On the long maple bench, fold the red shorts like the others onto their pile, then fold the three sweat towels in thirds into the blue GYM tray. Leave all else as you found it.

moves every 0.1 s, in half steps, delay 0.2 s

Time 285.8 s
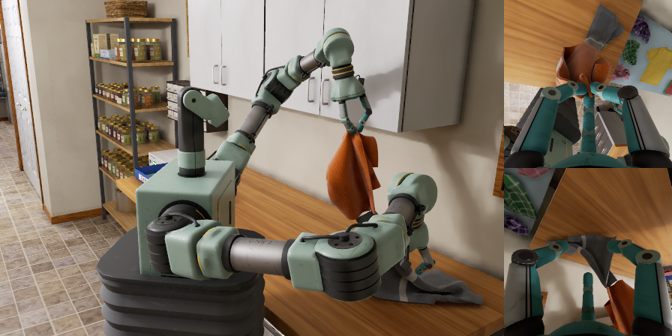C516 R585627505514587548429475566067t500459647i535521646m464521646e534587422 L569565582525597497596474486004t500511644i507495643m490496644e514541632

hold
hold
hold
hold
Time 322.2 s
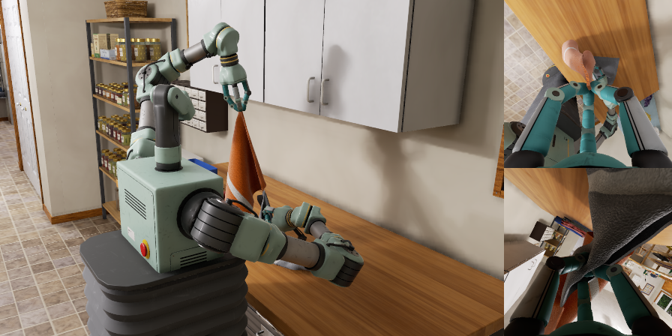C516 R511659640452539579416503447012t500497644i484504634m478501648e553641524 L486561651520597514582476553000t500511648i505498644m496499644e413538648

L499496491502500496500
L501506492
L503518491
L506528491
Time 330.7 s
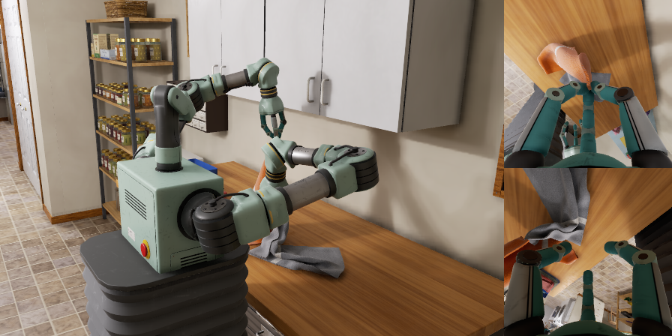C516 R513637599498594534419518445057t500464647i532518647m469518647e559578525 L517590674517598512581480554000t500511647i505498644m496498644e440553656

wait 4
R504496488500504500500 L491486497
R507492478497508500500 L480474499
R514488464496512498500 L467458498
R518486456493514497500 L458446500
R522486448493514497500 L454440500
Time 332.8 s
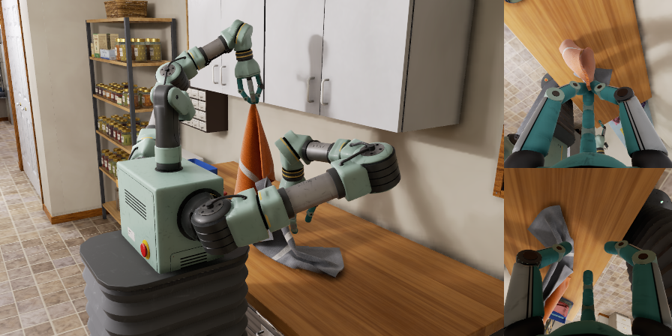C516 R529630568510597521406516471057t500464647i532518647m469518647e563569499 L496557676519597512581477554000t500511647i505498644m496498644e429536645

R519490457497508500500 L487464495503500498500
R510494476497504500500 L492478496
hold
R499498498
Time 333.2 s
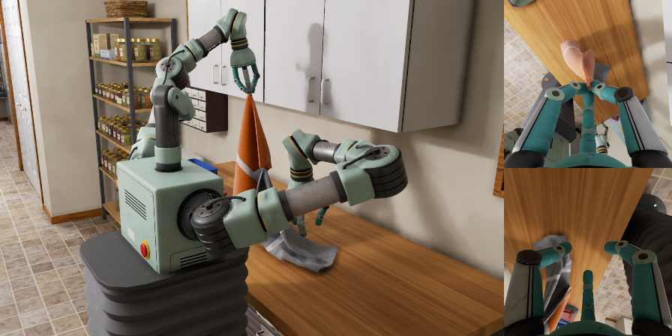C516 R534628558512598517404516477057t500464647i532518647m469518647e563568488 L493548675520597513581476553000t500511647i505498644m496498644e430532640

hold
hold
hold
hold
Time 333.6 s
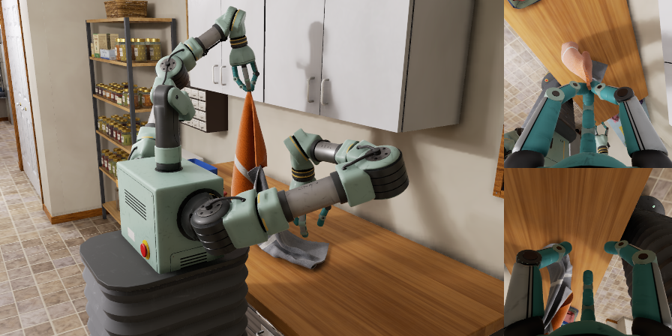C516 R535628557512598516404516478057t500464647i532518647m469518647e563568487 L493547676520597514581475553000t500511647i505498644m496498644e430531640

L497498495
hold
L495500496
hold
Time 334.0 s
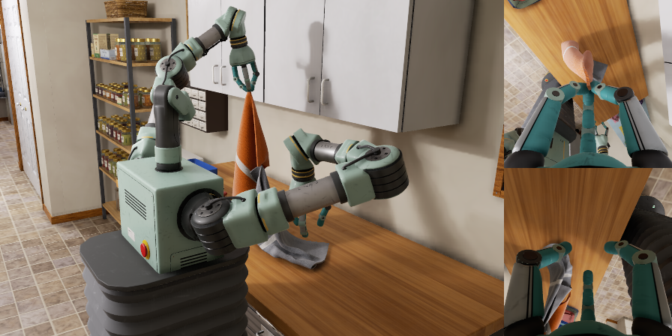C516 R535627557512598516404516478057t500464647i532518647m469518647e563568487 L493547676520597514581475553000t500511647i505498644m496498644e430531640

hold
L498496497
hold
hold
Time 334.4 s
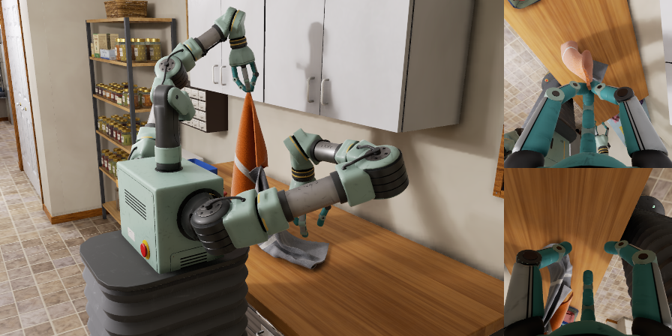C516 R535627557512598516404516478057t500464647i532518647m469518647e563568487 L492548676520597514581475553000t500511647i505498644m496498644e429532640

hold
hold
hold
hold
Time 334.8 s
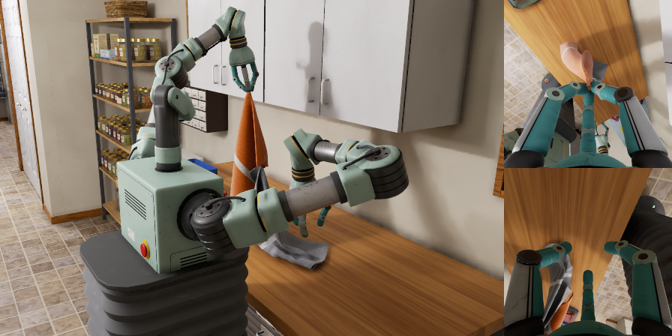C516 R535628557512598516404516478057t500464647i532518647m469518647e563568487 L492548676520597514581475553000t500511647i505498644m496498644e429532640

hold
hold
hold
hold
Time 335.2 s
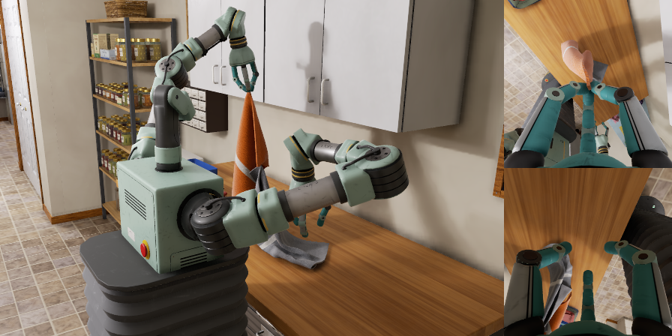C516 R535628557512598516404516478057t500464647i532518647m469518647e563568487 L492548676520597514581475553000t500511647i505498644m496498644e429532640

hold
hold
hold
hold
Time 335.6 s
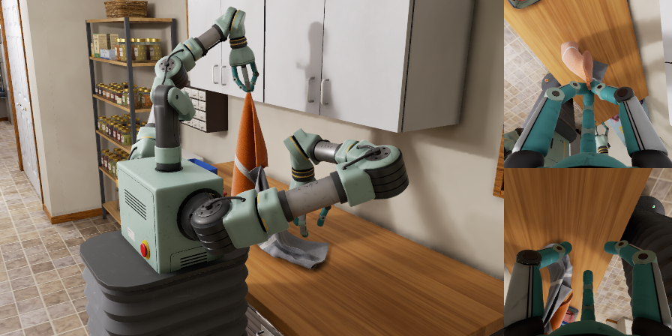C516 R535628557512598516404516478057t500464647i532518647m469518647e563568487 L492548676520597514581475553000t500511647i505498644m496498644e429532640

hold
hold
hold
hold
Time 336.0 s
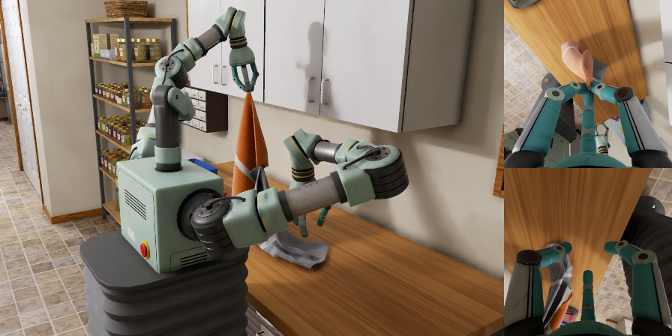C516 R535628557512598516404516478057t500464647i532518647m469518647e563568487 L492548676520597514581475553000t500511647i505498644m496498644e429532640

hold
hold
hold
hold
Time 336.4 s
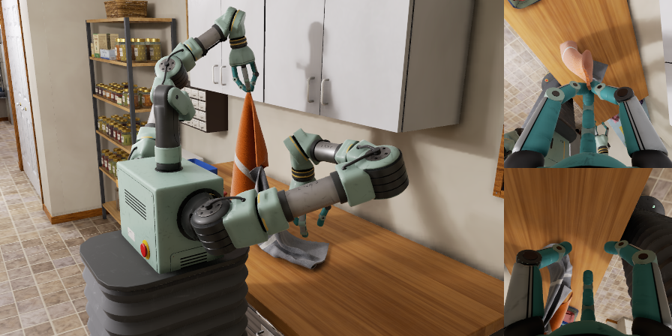C516 R535628557512598516404516478057t500464647i532518647m469518647e563568487 L492548676520597514581475553000t500511647i505498644m496498644e429532640

hold
hold
hold
hold
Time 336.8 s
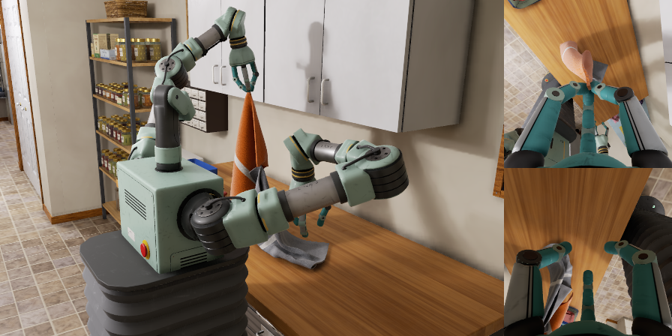C516 R535628557512598516404516478057t500464647i532518647m469518647e563568487 L492548676520597514581475553000t500511647i505498644m496498644e429532640

hold
hold
hold
hold
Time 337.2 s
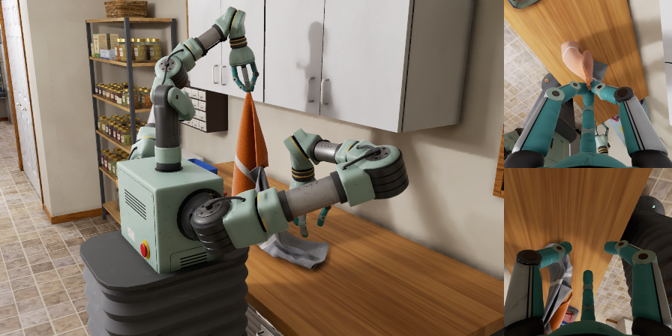C516 R535628557512598516404516478057t500464647i532518647m469518647e563568487 L492548676520597514581475553000t500511647i505498644m496498644e429532640

hold
hold
L506504491
L514514485
L526526477
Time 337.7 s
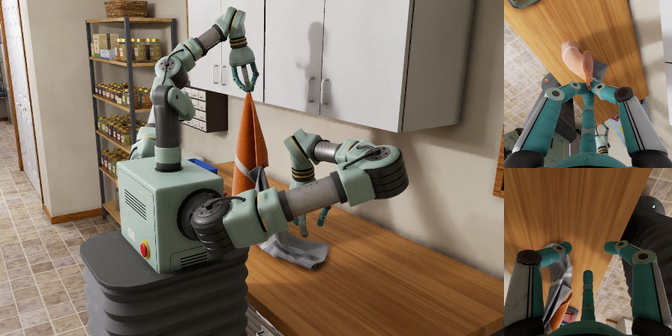C516 R535628557512598516404516478057t500464647i532518647m469518647e563568487 L492548676520597514581475553000t500511647i505498644m496498644e429532640

L533534474
L537536469
L539536468499500498500
L539536465
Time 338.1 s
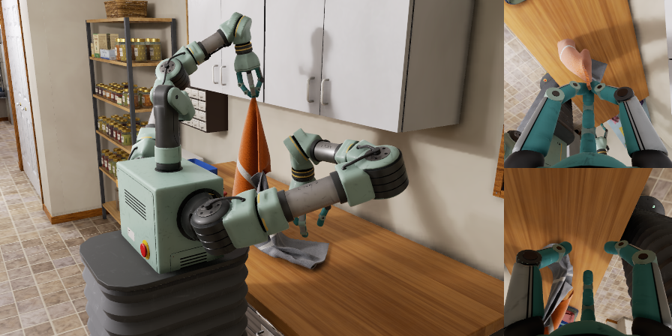C516 R535627557512598516404516478057t500464647i532518647m469518647e563568487 L497552673520597514581475553000t500511647i505498644m496498644e430534642

L538534464
L540532463
L541528461
L540528460
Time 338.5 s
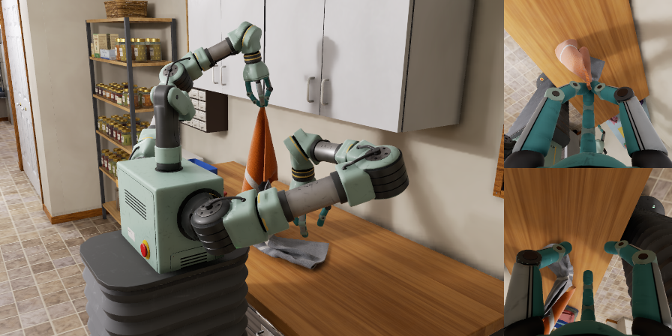C516 R535628557512598516404516478057t500464647i532518647m469518647e563568487 L505560667521597514581475554000t500511647i505498644m496498644e432537645

L540530460
L537530459
L536532460
L533534463
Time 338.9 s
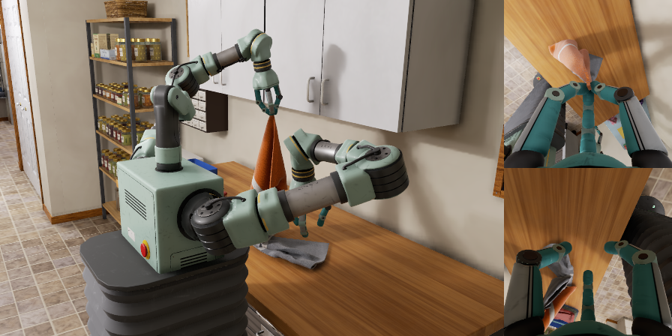C516 R535628557512598516404516478057t500464647i532518647m469518647e563568487 L514567659521597514581475553000t500511647i505498644m496498644e437539646

L531536461
L530538462
L530538462
L530540462
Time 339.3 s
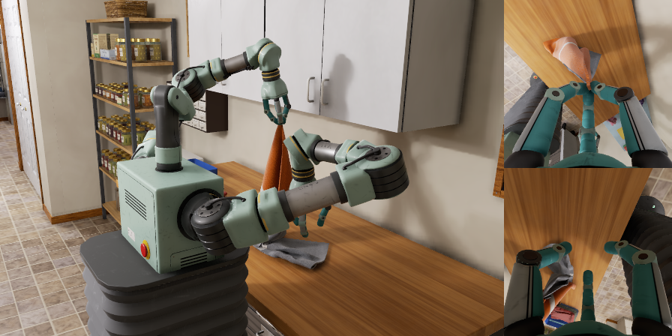C516 R535628557512598516404516478057t500464647i532518647m469518647e563568487 L521574653521597514581475553000t500511647i505498644m496498644e442542647

L530540462
L528544463
L526544465
L525544466
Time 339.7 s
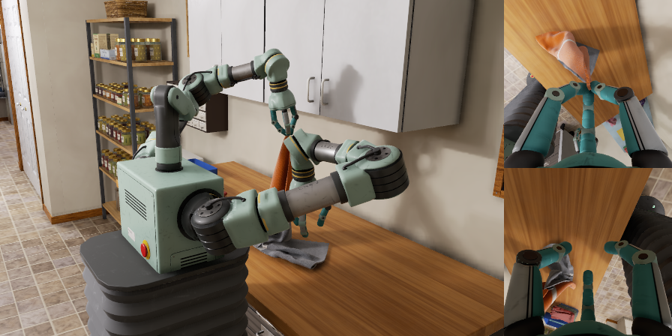C516 R535628557512598516404516478057t500464647i532518647m469518647e563568487 L526581647521597514581475553000t500511647i505498644m496498644e447545648

L525544466
L522544465
L523546467498502501500
L522548468497502502500
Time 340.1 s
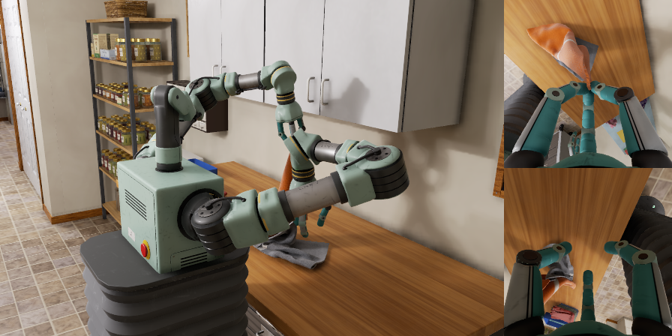C516 R535628557512598516404516478057t500464647i532518647m469518647e563568487 L532590640521597514581475553000t500511647i505498644m496498644e452549649

L521548471498502504500
L518550470498502504500
L518550470496502505500
L518550473496502505500
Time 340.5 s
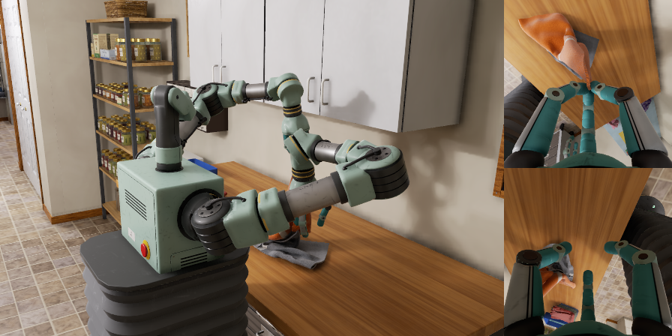C516 R535628557512598516404516478057t500464647i532518647m469518647e563568487 L537600634519597512582477553000t500511647i505498644m496498644e458554649

L518552473496502505500
L518552473498502504500
L516554474498502504500
L514554475498502504500
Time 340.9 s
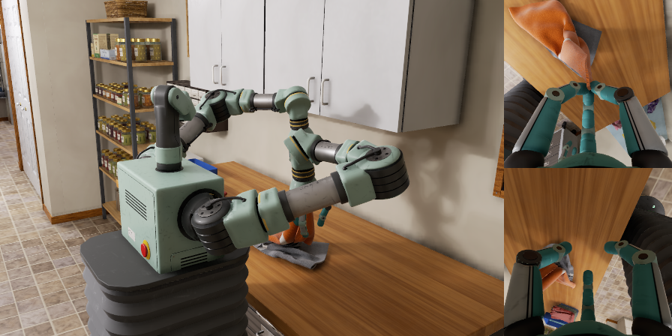C516 R535628557512598516404516478057t500464647i532518647m469518647e563568487 L541611629516598510583482552000t500511647i505498644m496498644e465559648

L514554478498500504500
L511544480498500504500
L507534485
L501516492498502501500
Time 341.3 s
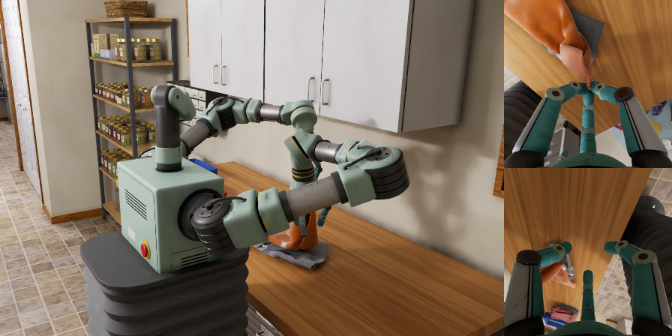C516 R535628557512598516404516478057t500464647i532518647m469518647e563568487 L544621624513599508584485552000t500511647i505497644m496498644e470565647

L498506497
hold
hold
hold
